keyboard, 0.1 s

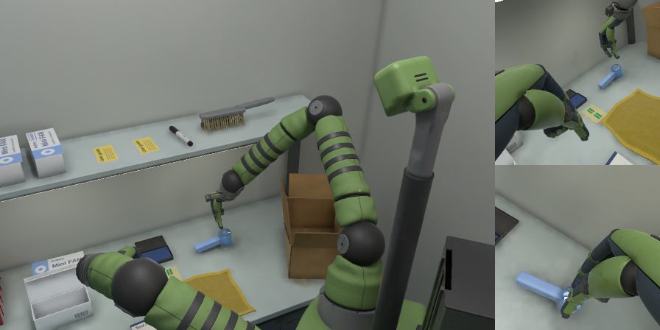R -89 1141 1431, 2 100 -6, -42 6 91, 9, tips 17 25 147, 16 63 144, 5 34 83. L -298 1060 1068, 26 94 23, -1 25 -97, 0, tips 16 -41 145, 14 -54 147, 7 -33 80. Camera 1283, 1 53 85, 100 -1 0

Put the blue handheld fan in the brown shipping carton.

R> thumb 0 0 1
